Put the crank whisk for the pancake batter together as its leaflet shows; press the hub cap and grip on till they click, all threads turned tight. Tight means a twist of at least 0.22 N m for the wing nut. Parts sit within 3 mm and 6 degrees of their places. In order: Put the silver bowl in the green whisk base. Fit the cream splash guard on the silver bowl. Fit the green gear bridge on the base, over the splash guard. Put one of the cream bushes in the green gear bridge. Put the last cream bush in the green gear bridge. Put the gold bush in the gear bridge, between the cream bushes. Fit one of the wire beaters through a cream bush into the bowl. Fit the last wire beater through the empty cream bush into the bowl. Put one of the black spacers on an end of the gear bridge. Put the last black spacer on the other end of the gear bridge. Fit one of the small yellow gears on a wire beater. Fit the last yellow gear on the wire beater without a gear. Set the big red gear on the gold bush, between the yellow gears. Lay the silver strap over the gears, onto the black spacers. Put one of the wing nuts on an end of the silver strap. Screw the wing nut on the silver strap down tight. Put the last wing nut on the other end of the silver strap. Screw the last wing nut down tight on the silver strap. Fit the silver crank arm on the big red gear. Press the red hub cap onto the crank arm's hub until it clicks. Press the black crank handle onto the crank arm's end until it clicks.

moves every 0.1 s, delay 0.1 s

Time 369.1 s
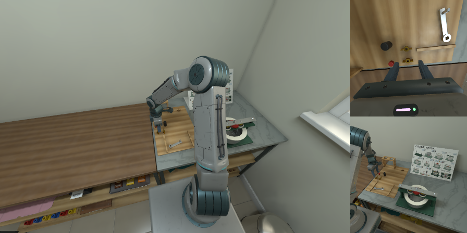C545 R473658377501600499521499402053e523542334 E486546

hold
R501502500
hold
hold
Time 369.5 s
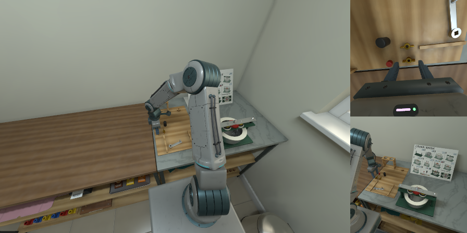C545 R470664377500600500521500402053e520544337 E486546

hold
R500509500
R500517500499500500500
R500520500
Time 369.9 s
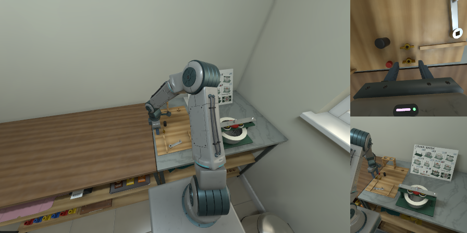C545 R471666377500600500521500402053e520545337 E486546

R500516500
R500509499
R500503499500500500478
R500500500
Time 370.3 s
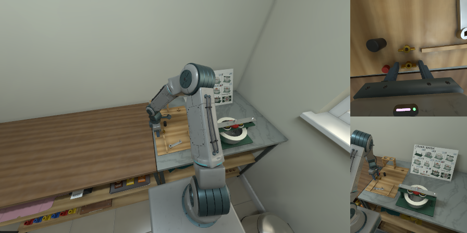C545 R471671377500600499521499402052e518548341 E486546

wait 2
R500498500
R500489500500499500500e506495496
R502477500500497500500e511489490
R513466498501489500500e520483483
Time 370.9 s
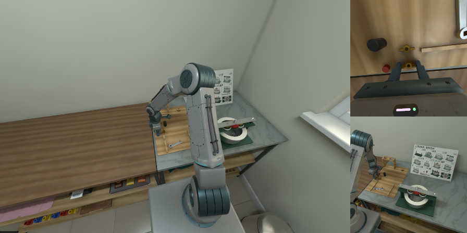C545 R471671377500600499521499402039e519548340 E486546

R525461496501480500500
R539461494500474500500
R548464493499471500500
R553468491499470499500
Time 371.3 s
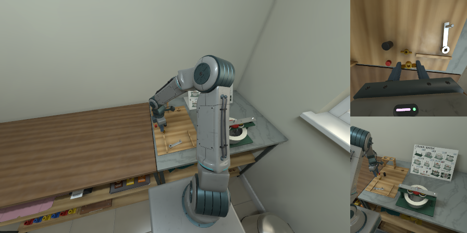C545 R480655376500600500545500411039e529539331 E486546

R555470490500470499500e536482463
R556472491500470499500
R557474491499470500500
R558475491499470500500
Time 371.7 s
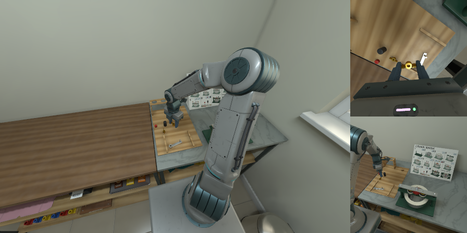C545 R502642372500600500578500438039e544531315 E486546

R558476491500470500500e521490460
R558478491500470499500e520493463
R559480491500469499500e519496465
R560481491500469499500e521499467
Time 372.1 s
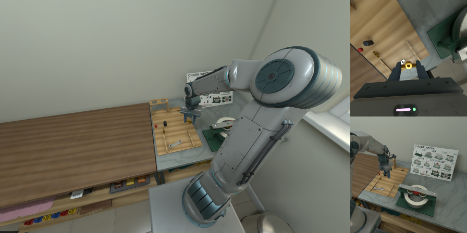C545 R523633368500600500596500471039e553526298 E486546

R560482490500470500500e526503470
R559486491500471500500e532508474
R555492492500474499500e534512478
R538502494500481499500
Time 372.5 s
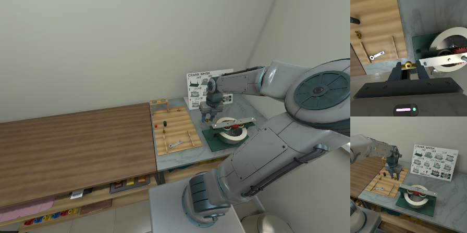C545 R550624363499600501598501519039e564527285 E486546

R520510497500489499500
R507509499500495499500
hold
hold
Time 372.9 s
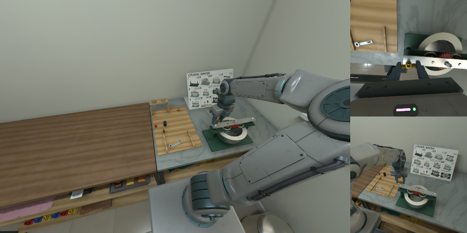C545 R561626361500600501593500538039e572531282 E486546

hold
R500501500
R500502500499500500500
R500503499
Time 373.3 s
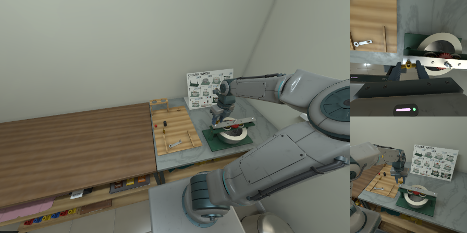C545 R561627361500600501593500538039e572531282 E486546

R500503500499500500500
R500503499499500500500
R499503500
R499504500
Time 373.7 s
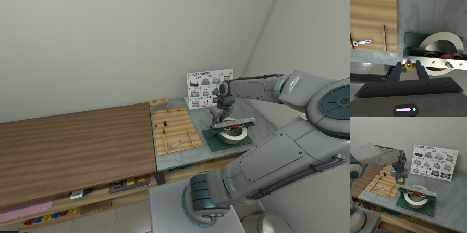C545 R561628361500600499592500538039e572531283 E486546

R500505500
R500505499
R500505500
R500504500
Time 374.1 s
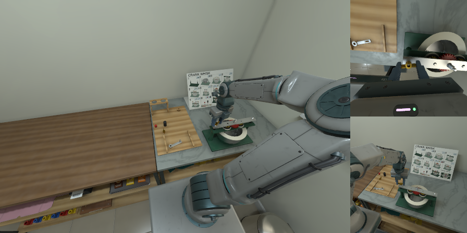C545 R561630361500600499592500538039e573532284 E486546

R500504500
R500504500500504500500
R500503500500522500500
R500500500500499500500
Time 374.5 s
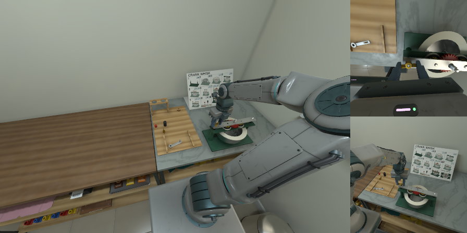C545 R561631361500600499594500533039e573532285 E486546

hold
hold
hold
hold
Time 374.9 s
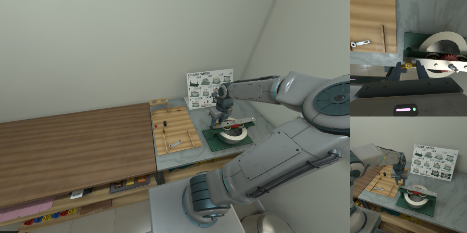C545 R561631361500600499593500537039e572531285 E486546

hold
R500500500500522500500e490495501
R500500500500540500500
R500500500500533500500
hold
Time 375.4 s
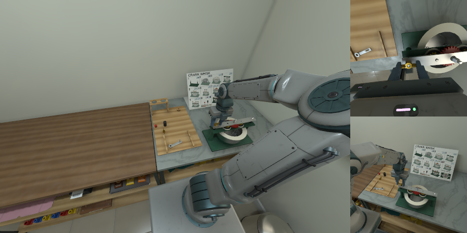C545 R561631361500600499599500510039e568529285 E486546

hold
hold
R500499500500500500513
R499498499
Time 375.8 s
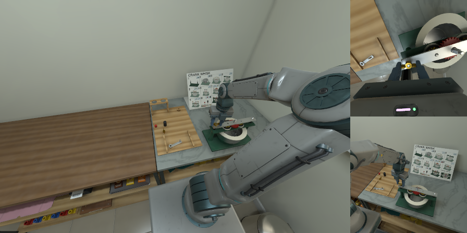C545 R561631361500600499600500499039e566528286 E486546

R498495491
R494493484
R484493484
R474495491
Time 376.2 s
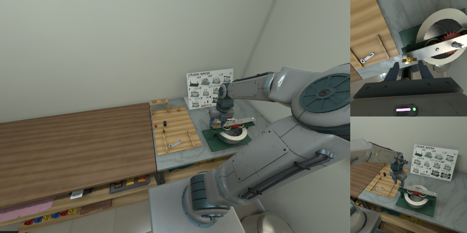C545 R560630358500600499600500498052e562526282 E486546

R471498502500500500500
R476499512500501500500
R487500524e512507522
R500501531500501501500e522512527
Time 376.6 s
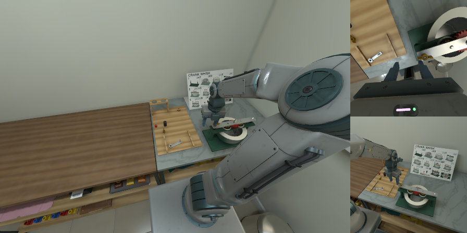C545 R549628359500600499600500498052e555524283 E486546

R513501527e523512521
R523501515500501500500e517508509
R525500496e507501493
R520500481501501500500e496494480
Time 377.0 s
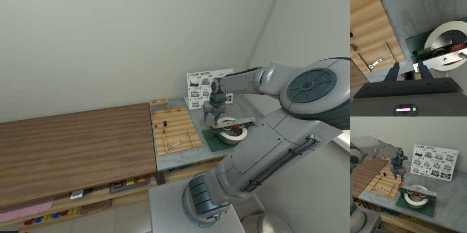C545 R553629367500600499600500496051e564528291 E486546

R508500471e483489474
R494500469500501499500e473487475
R482500478
R475501494500501500500
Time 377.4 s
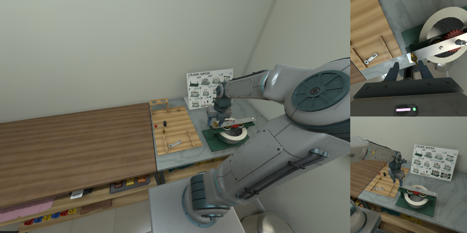C545 R556628358500600500600500495052e558525282 E486546

R478501513500502500500
R485501526
R499500532
R513500529500501501500
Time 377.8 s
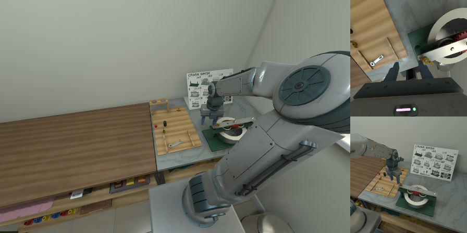C545 R548629363501600500600499493052e555524286 E486546

R523500513e521509508
R526500496500501500500
R519500480
R508500471
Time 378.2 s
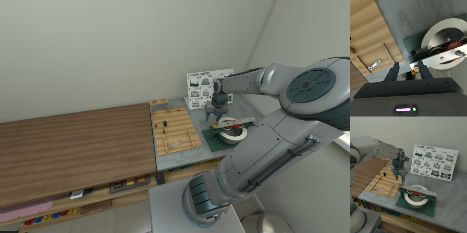C545 R557629366500600499600500491051e563528290 E486546

R493500470500501500500
R481500477500502500500
R475501496
R477501513e503503513
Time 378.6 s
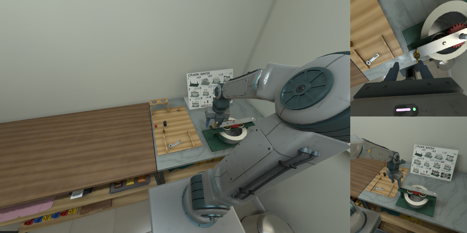C545 R554629356500600500600500490052e552523282 E486546

R487500526500501500500e521509523
R500500532e528513527
R513500528500501501500e525512521
R523501516e518509509
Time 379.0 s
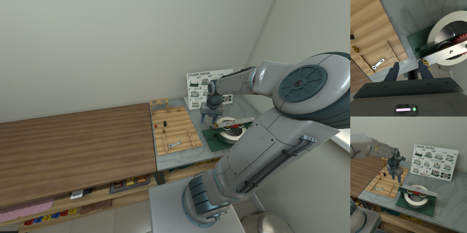C545 R550629366500600499599500489052e558526289 E486546

R525500495501501500500e506501493
R520500480
R506500471500501499500
R493500469
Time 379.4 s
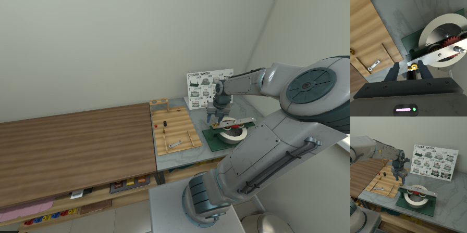C545 R558629363499600500599501487051e561527288 E486546

R481501479500501500500
R475501495500501500500
R478500514
R487500527500501500500
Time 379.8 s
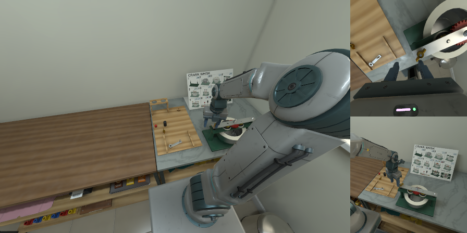C545 R550629357500600500599500486052e550523283 E486546

R501500531
R514501528500501500500
R523501514500501500500e521509508
R525500497e510503493
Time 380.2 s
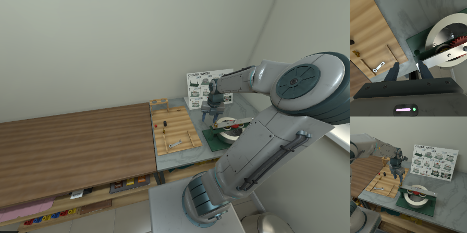C545 R551629367500600499599500484052e559527292 E486546

R517500480501501500500e494494480
R507500471
R500500478
R499500489
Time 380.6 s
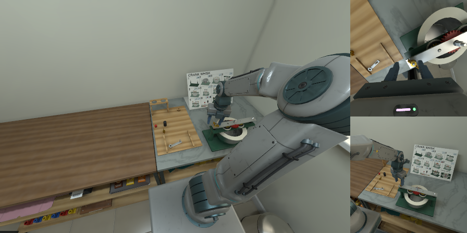C545 R558629360500600500599500483052e558525286 E486546

hold
hold
R505503503
R510506507
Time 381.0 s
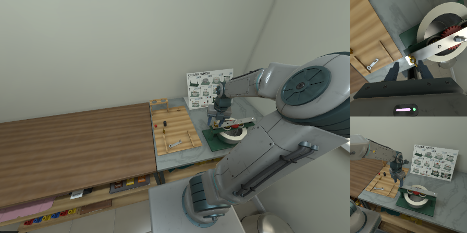C545 R558629359500600500599500483052e555524285 E486546

R510507506
R506506502
hold
hold
